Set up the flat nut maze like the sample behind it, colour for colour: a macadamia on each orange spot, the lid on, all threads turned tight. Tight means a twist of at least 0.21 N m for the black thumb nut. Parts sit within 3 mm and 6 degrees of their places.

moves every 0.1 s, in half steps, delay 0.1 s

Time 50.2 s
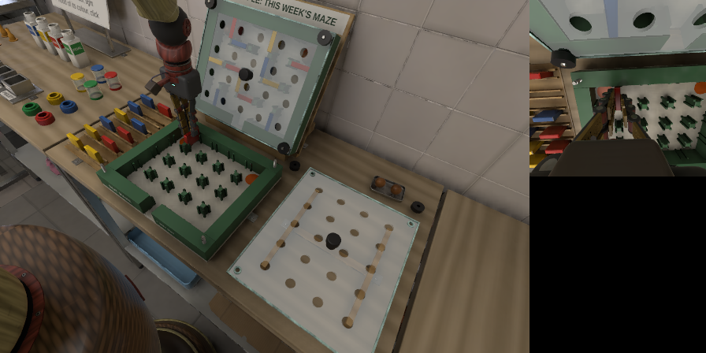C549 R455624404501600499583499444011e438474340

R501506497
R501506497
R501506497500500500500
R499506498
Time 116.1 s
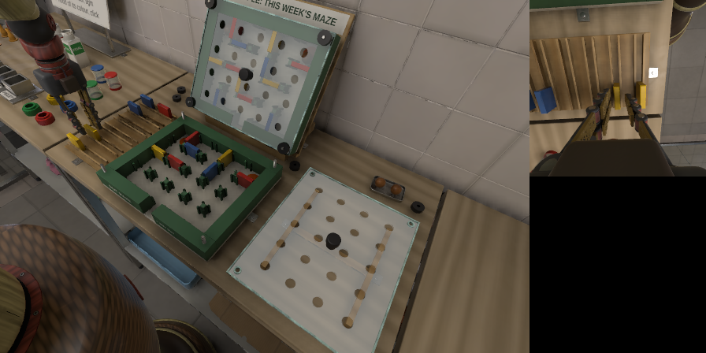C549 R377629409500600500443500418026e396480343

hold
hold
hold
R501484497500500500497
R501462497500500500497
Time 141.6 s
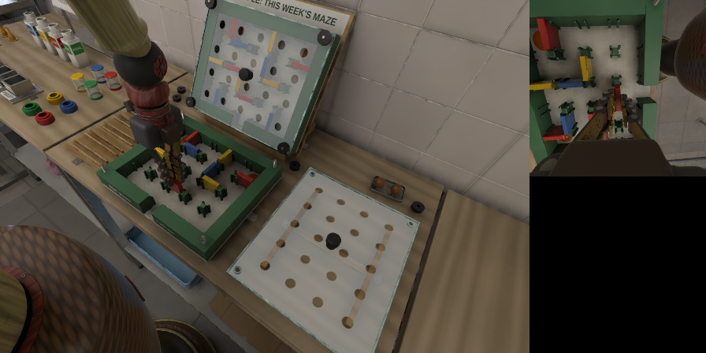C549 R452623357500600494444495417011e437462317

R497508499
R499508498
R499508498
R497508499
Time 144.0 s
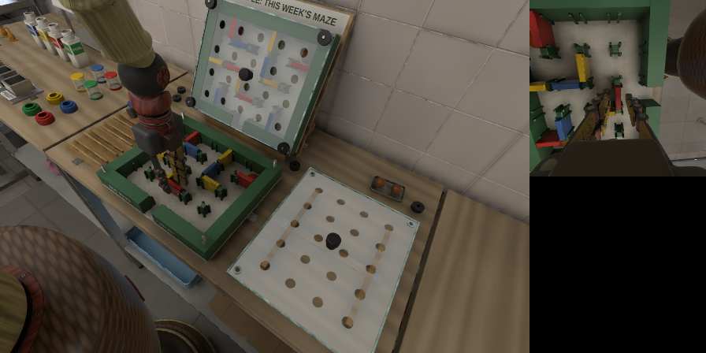C549 R452628358500600494444495417032e438465320

R484450520
R470454547
R452468576500500500500
R440482595
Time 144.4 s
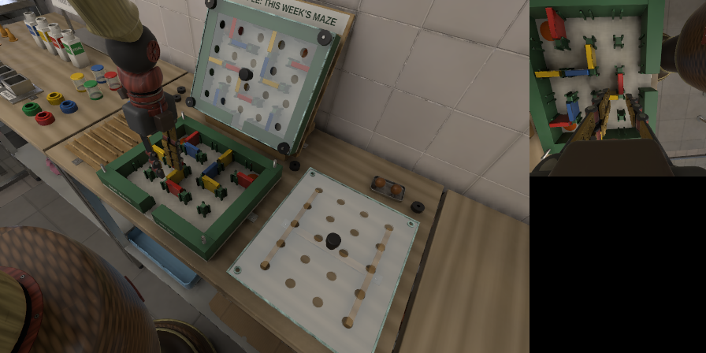C549 R448618364500600495444496417032e434460317

R433490606502500499500
R433494606504500501500
R433496604
R433498604
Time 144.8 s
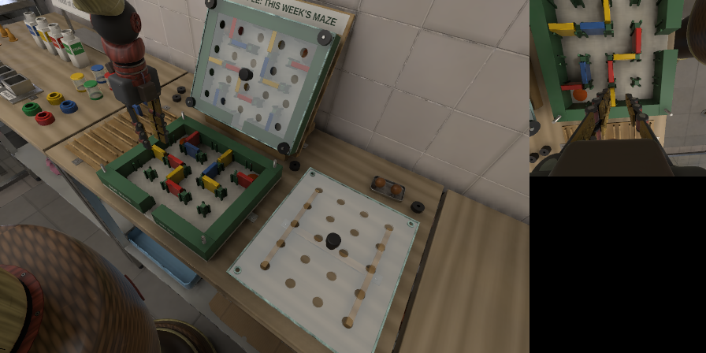C549 R434617387501600495444497417032e427464326

R433498606504500501500
R434498608
R434496608505500502500
R433498606505500502500
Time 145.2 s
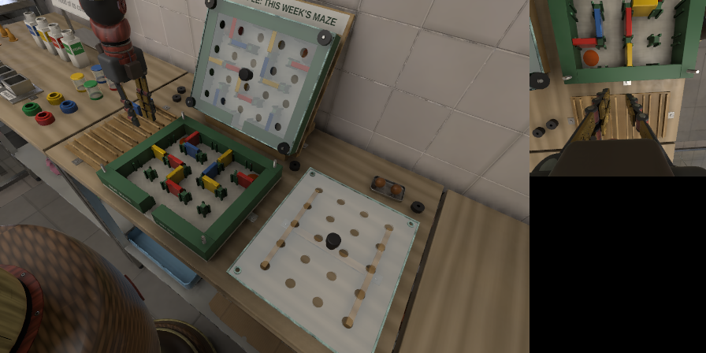C549 R419617410501600496444497417032e420472338

R434500602
R437500598504500501500
R448504586
R457510570504500501500
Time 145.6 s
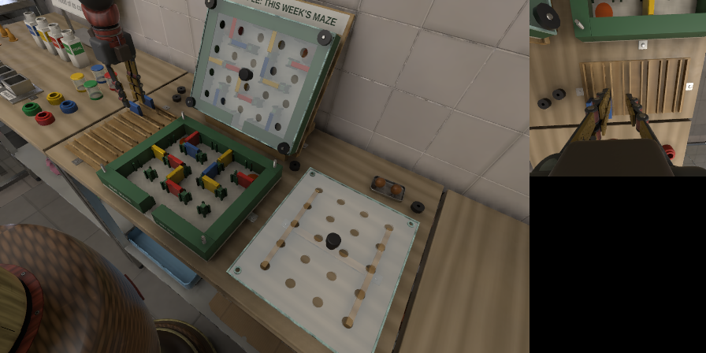C549 R405617432500600498444499417032e412482350

R473518543
R485520522
R496512506
R500502500
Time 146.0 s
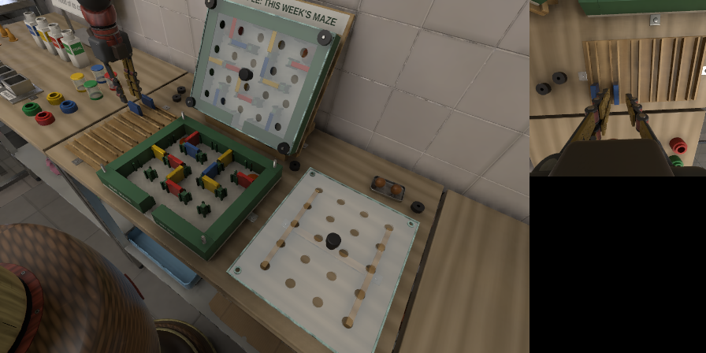C549 R399622441500600499444499417032e409491356

hold
hold
R501496497
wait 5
R501494496
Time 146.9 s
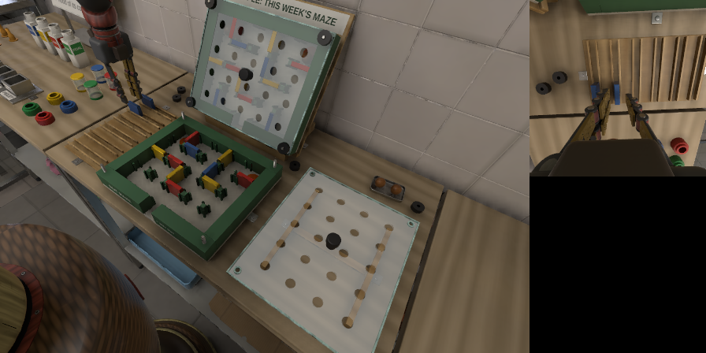C549 R400622441500600500444500417032e409492356

hold
hold
hold
R502506495
R502518495
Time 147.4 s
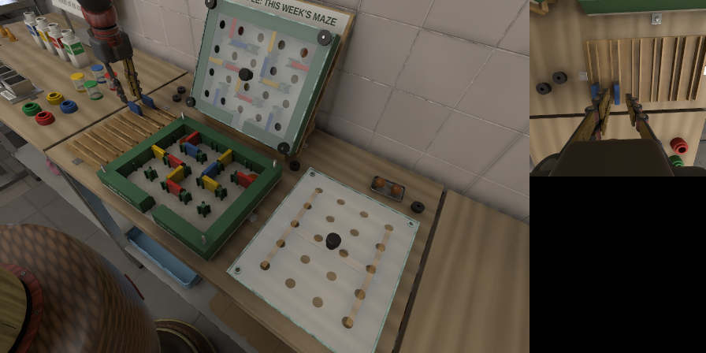C549 R400622441500600500444500417032e409491356

R502524495
R501522497
R499516496
R499510496
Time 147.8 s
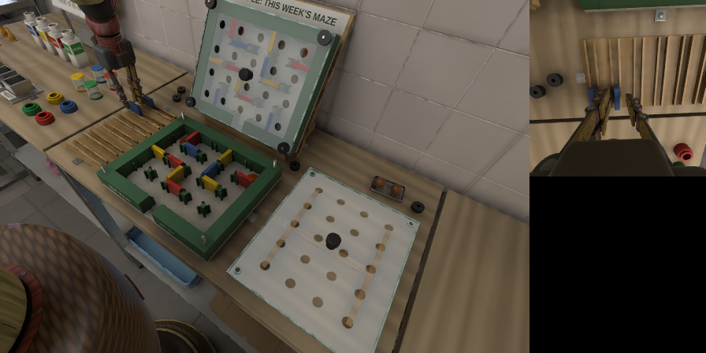C549 R400627441500600499444499417032e409494358

hold
hold
R501496497
hold
hold
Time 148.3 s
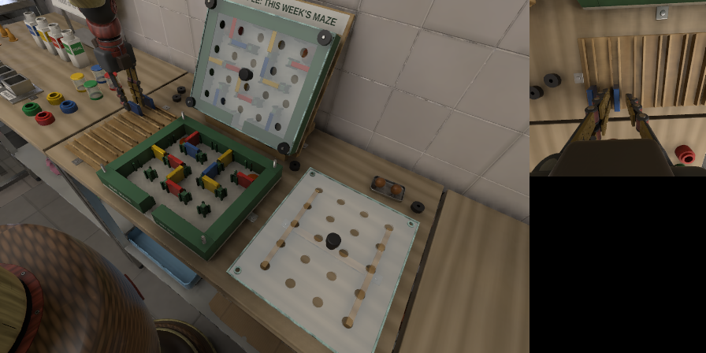C549 R400629441500600500444500417032e409495358

hold
R501496496500500500476
hold
hold
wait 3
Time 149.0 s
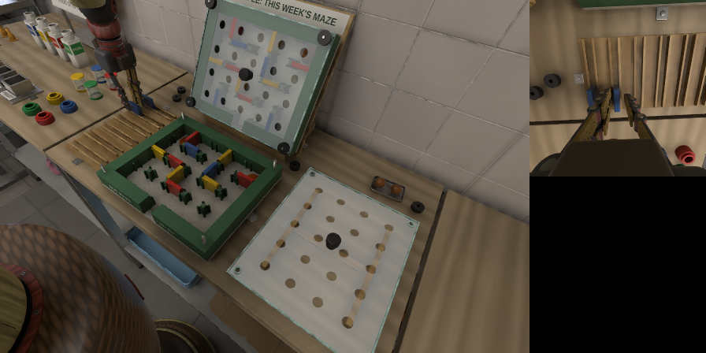C549 R400629441500600499444500417023e409495358

hold
hold
hold
hold
R499484498502500499505
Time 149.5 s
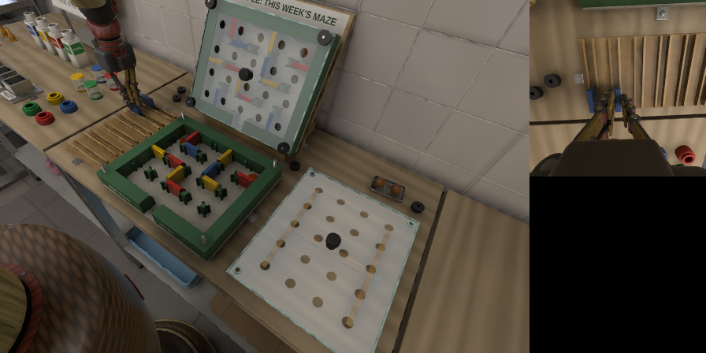C549 R400629441500600499444500417011e409495358

R499462498
R501440491
R506428481
R512432462498494501500
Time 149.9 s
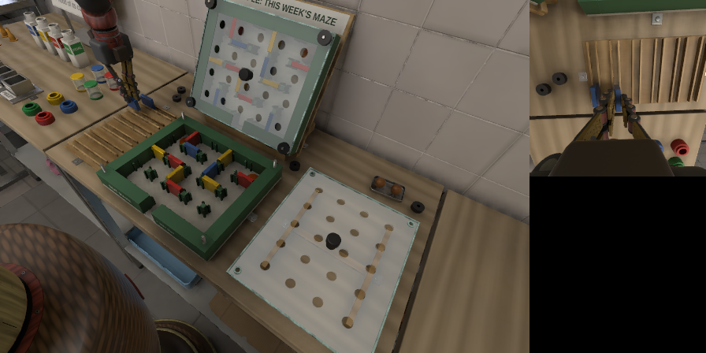C549 R400621440500600500444501417011e409491356

R520442442498484501500
R529458420498466501500
R535472401500448500500
R538486389498436501500
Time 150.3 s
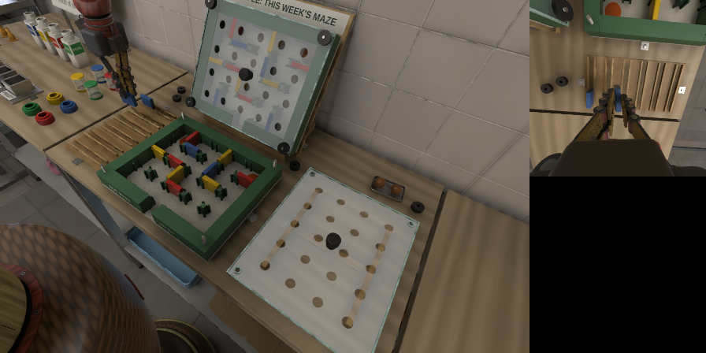C549 R405611427500600500460500409012e412478346

R538492389498428501500
R538496396498426501500
R536496398497426499500
R536496398497424499500
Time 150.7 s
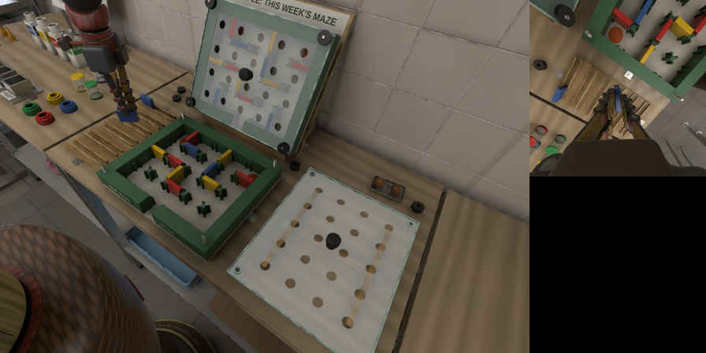C549 R413610404499600501510501401012e416467333

R536496396500424500500
R537498394500426500500
R539498389498428501500
R538502396497438499500
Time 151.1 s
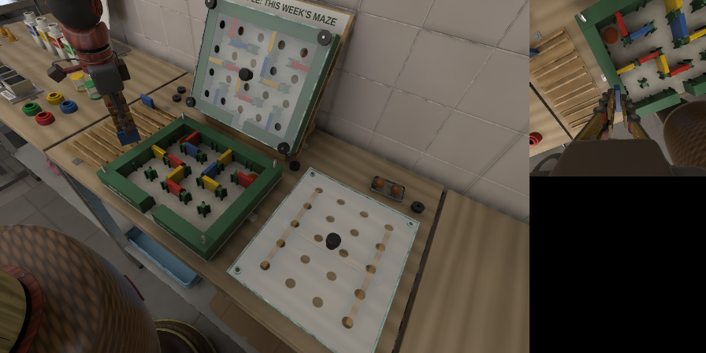C549 R421610383500600501561501420012e419459320

R532508410497452499500
R523514433497468499500
R513520459500484500500
R506516481500494500500
